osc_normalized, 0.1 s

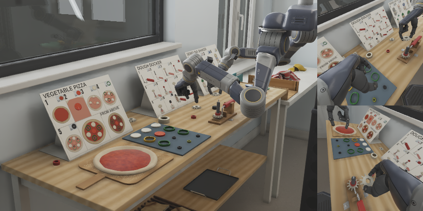R 453 -31 147, -24 24 -94, 71 70 0, 20, tips 15 22 125, 15 69 126, 7 44 64, -10 42 58, -22 41 52. L 413 282 197, -12 -32 -94, -93 37 0, 32, tips 15 -14 125, 15 -79 125, 6 -44 74, -10 -40 66, -21 -39 60. Base. Camera -451 1774 713, 55 -78 -31, -82 -57 0

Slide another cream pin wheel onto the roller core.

[-0.006, 0.014, 0.007, -0.003, -0.007, 0.007, 0.89, 0.000, 0.000, 0.000, 0.000, 0.000, 0.000, 0.000, 0.000, 0.000, 0.000, 0.000, 0.000, 0.000, 0.000, 0.000, 0.000, 0.000, 0.000, 0.000, 0.000, 0.000, 0.34, 0.000, 0.000, 0.000, 0.000, 0.000, 0.000, 0.000, 0.000, 0.000, 0.000, 0.000, 0.000, 0.000, 0.000, 0.000, 0.000, 0.000, 0.000]
